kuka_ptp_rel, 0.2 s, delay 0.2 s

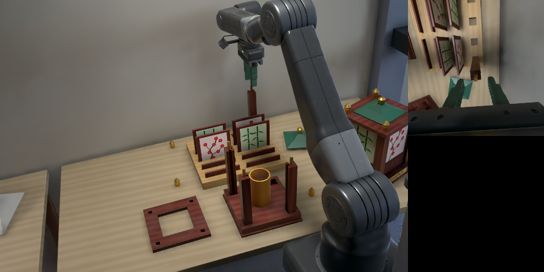R joints -3 51 47 0 82 -85, 716 -33 240, 0 0 -100, 100 -4 0, 44. Torso joints 450. Camera -479 452 899, 80 -20 -56, -31 -95 -10

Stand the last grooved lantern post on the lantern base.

PTP_REL {A1 -0.06, A2 0.54, A3 1.10, A4 0.00, A5 -1.62, A6 0.05}
